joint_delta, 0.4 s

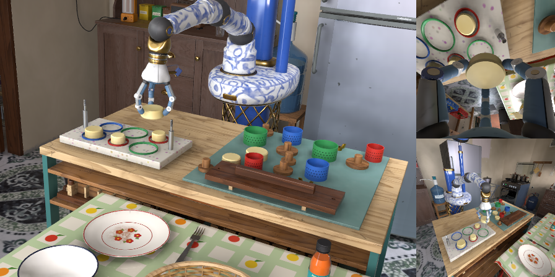R joints -8 65 -28 38 24 75 -49, 723 -18 170, 9 -3 -100, 77 64 5, 68, tips 0 -42 146, 36 21 146, -37 21 146. Torso joints 567. Base. Camera 2034 784 698, -84 -39 -38, -44 90 6

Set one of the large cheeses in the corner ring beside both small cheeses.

R540586521452502452477485t500509498i487493497m512493497 B500500500
